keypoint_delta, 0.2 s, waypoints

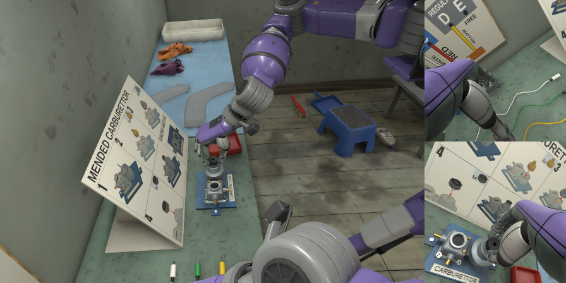R -28 521 530, 0 100 -1, -100 0 10, 20, tips 14 28 124, 24 62 125, 6 64 125, -11 43 56. L -40 423 110, 0 100 0, 100 0 2, 96, tips 15 12 123, 21 -106 124, 4 -106 125, -13 -107 122. Camera 623, -4 65 76, 100 6 0

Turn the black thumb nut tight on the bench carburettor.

R499498499482500492521500513t503514496i498492497m501494498r500500500 L500500500500499500500499500
